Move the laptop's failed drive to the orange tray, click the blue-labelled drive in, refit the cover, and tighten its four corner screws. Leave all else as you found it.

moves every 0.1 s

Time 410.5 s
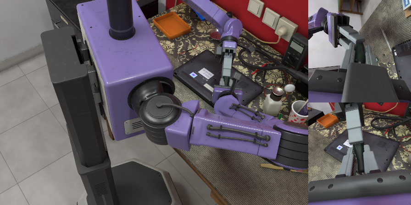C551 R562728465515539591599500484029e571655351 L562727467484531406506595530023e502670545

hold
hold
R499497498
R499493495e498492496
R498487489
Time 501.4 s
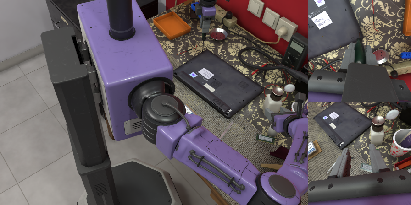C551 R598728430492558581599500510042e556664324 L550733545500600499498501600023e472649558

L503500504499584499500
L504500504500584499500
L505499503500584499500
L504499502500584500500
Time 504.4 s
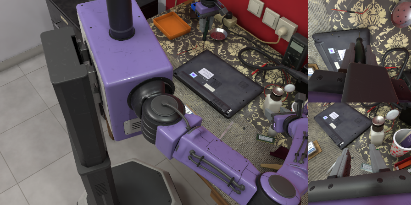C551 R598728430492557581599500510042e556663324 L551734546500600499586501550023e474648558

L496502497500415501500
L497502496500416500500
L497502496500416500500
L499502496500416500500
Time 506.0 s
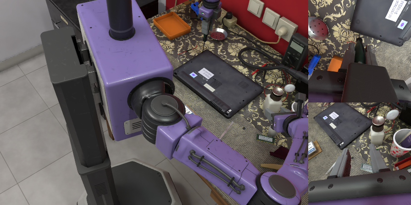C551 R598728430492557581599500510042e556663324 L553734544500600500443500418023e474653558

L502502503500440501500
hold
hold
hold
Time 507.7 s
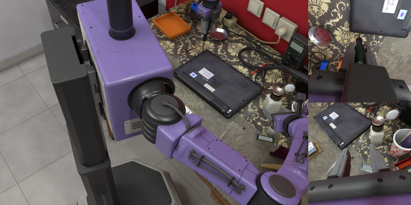C551 R598728430492558581599500510042e556663324 L552733543500600500414500449023e474652558

L495500500500576499500e495499501
L495499501500576499500e494499501
L495499502500577499500e494499501
L496500503500577499500
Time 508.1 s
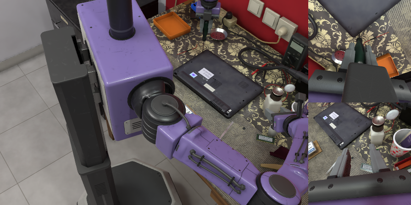C551 R598728430492557581599500510042e556663324 L551733543501600500404501527023e472651559

L497500503500577500500
L498500504500577500500
L498499504500576500500
L499500505500576499500
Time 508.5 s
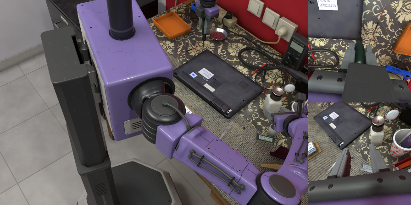C551 R598728430492558581599500510042e556663324 L550733544500600499445501583023e472650558

L500500505500573499500
L500500503500554499500
L500500502500532500500
L500499501500514500500
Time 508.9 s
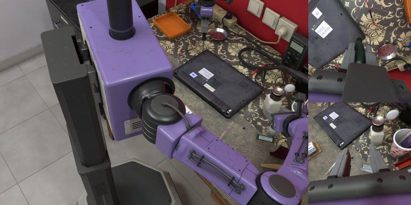C551 R598728430492558581599500510042e556663324 L550733546500600499516501599023e472648558

hold
L500499500
hold
L500500500
L500502500
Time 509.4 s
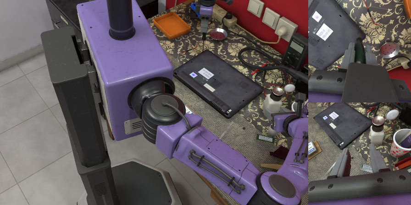C551 R598728430492558581599500510042e556663324 L550733546500600499520501598023e472648558

L500504500
L500505500
L500504500500504500500
L501502501500525500500
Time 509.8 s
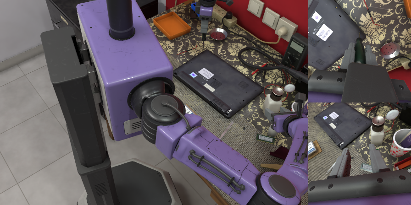C551 R598728430492557581599500510042e556663324 L550734546500600498520502598023e472649558

L502502502500549500500
L503502503500568500500
L504502503500578499500
L504502502500582499500
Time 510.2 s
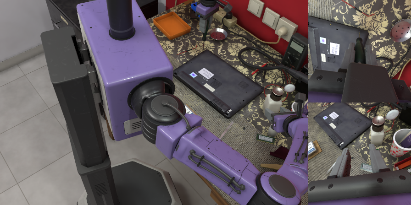C551 R598728430492557581599500510042e556663324 L551734546499600499578501562023e474647558

L504502501500576499500
L502502501500536500500e502502500
L499502500500490500500
L497502500500451500500
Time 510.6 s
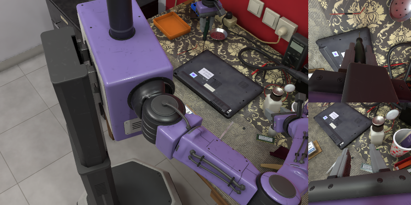C551 R598728430492557581599500510042e556663324 L551734547499600499595501533023e475647557

L495502499500432500500
L496502498500425500500
L496502497500422500500
L497502497500422500500
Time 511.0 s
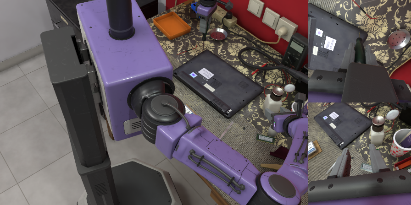C551 R598728430492557581599500510042e556663324 L550734546500600499545501590023e473648558

L498502496500421500500
L499502496500421500500
L500502496500421500500
L501502496500421501500
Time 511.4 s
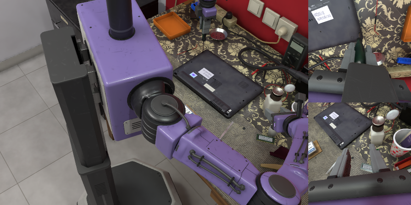C551 R598728430492557581599500510042e556663324 L550734544501600499464501593023e472650558

L502502496500421501500
L502502497500421500500
L503502497500421500500
L503502498500421500500
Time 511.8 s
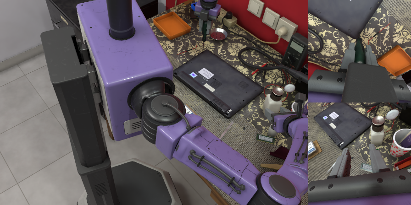C551 R598728430492557581599500510042e556663324 L550734543501600500411501546023e472650558

L504502499500421501500
L504502500500421501500
L504502501500421501500
L504502502500421501500e503508500
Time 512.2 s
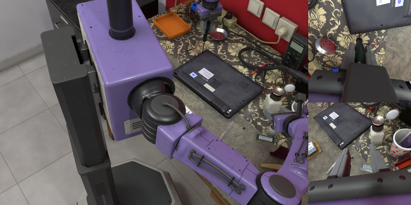C551 R598728430492557581599500510042e556663324 L552734543500600500406500465023e474651558

L504502502500421500500
L503502503500421501500
L502502504500425501500
L502502503500444501500
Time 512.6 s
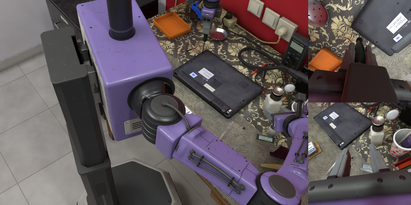C551 R598728430492558581599500510042e556664324 L553734544500600500471500404023e474654558

L501502502500466500500
hold
hold
hold
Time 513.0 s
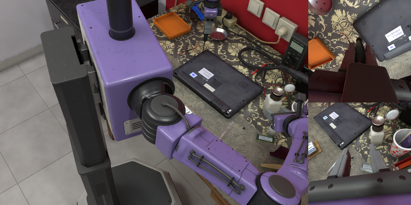C551 R598728430492557581599500510042e556664324 L553734544500600500491500400023e474654558

hold
L500501500
L499499500
L499499501
L498499503
L496499504
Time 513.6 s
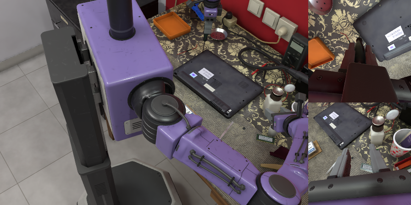C551 R598728430492558581599500510042e556664324 L553734545500600500491500400023e474654558

L496497504500504500500
L497487500500524500500
L502476495500548500500
L510475485500567500500
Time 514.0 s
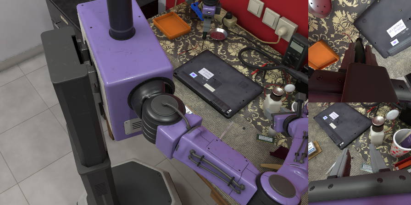C551 R598728430492558581599500510042e556664324 L552732545500600500480500402023e473653559

L518480476500576501500
L523490470500580501500
L526495468500581500500
L527498468500581499500
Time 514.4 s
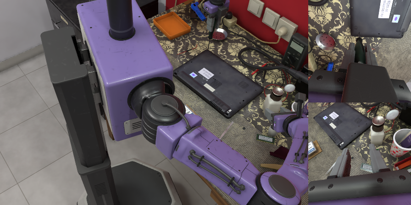C551 R598728430492558581599500510042e556664324 L558726537499600500411499455023e480649556

L527499468499581499500
L526499469499581499500
L526500470499582500500
L527500471500582499500
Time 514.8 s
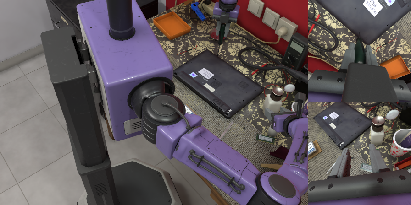C551 R598728430492558581599500510042e556663324 L567726528499600500408499538023e490646552

L528500472500582499500
L529499474500582499500e531500481
L529499474499581500500
L530499474499581500500
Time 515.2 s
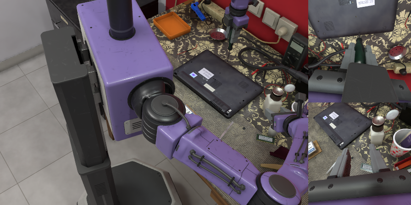C551 R598728430492558581599500510042e556663324 L575726520499600500470500595023e500645546

L531500474499581499500
L533500474499582499500
L534500474499582499500
L534500473500582499500
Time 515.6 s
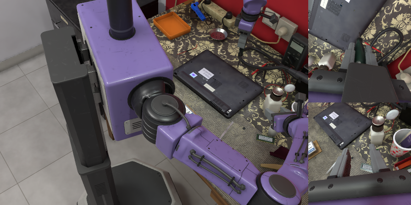C551 R598728430492558581599500510042e556663324 L585726512499600499553501585023e510646538

L535499472500582499500
L536499471500582499500
L537499470499582499500
L537499469499582499500
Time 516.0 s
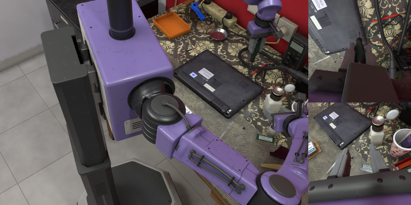C551 R598728430492558581599500510042e556663324 L595726504499600500597501524023e520648527

L536500468499582499500
L535503468500582499500
L531505470500578499500
L523505478500558499500
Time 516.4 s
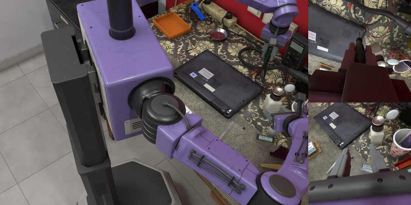C551 R598728430492558581599500510042e556663324 L607726494499600499575500434023e528653512

L513503487
hold
L501500499500505499500
hold
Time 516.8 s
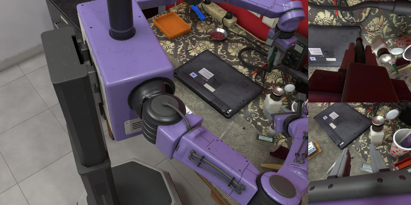C551 R598728430492557581599500510042e556663324 L611727490500600500553500415023e530656505

hold
L500499500
L500500500
L500507501
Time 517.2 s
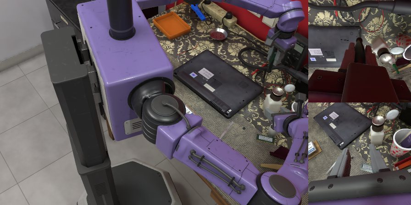C551 R598728430492557581599500510042e556663324 L611727490500600500552500415023e530656506

L500514501
L500517501
L500515500
L500510500
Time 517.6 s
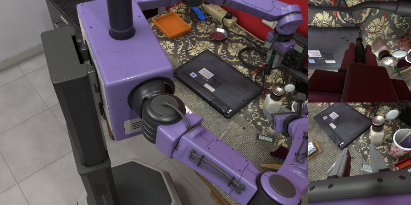C551 R598728430492558581599500510042e556663324 L611732490500600499552500415023e530659505

L499507500
L499506500
L499505500
hold
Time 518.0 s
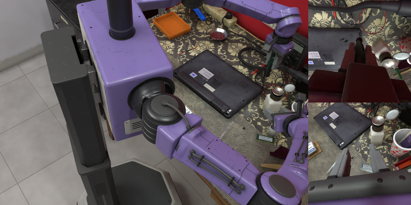C551 R598728430492558581599500510042e556663324 L610734490500600500552500415023e530660505

hold
hold
hold
L501502500
L501503500
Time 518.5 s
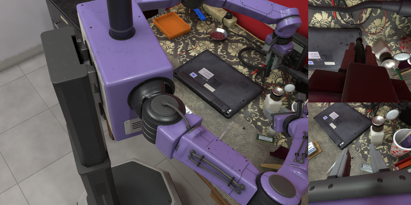C551 R598728430492557581599500510042e556663324 L610734490500600500552500415023e530660504

hold
hold
hold
hold
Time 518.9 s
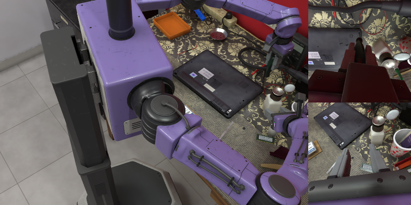C551 R598728430492557581599500510042e556663324 L610734490500600500552500415023e530660504

L500502500
L500501500500496500500
L499501501500476500500
L499501502500452500500
